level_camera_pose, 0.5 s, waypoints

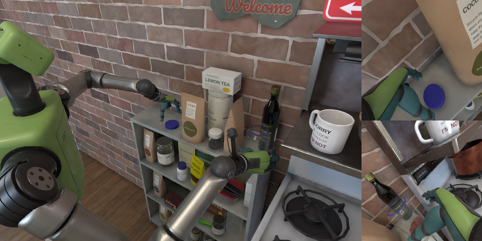R 241 557 667, 22 42 88, 97 -1 -24, 96, tips 15 -12 123, 21 106 124, 4 106 125, -13 107 122, -28 104 102. L -87 628 1062, 6 100 2, -75 6 -66, 93, tips 15 7 124, 24 -101 125, 6 -101 125, -10 -40 66, -21 -39 59. Camera 1626, -3 53 85, 100 5 0
R560639417522542588597499476096t500500500i500500500m500500500r500500500l500500500 L478657515506600502425506434093t500500500i500500500m500500500r500500500l500500500

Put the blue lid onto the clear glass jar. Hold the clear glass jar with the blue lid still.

R562641419522544587597499476096 L478661516501600501423501436093
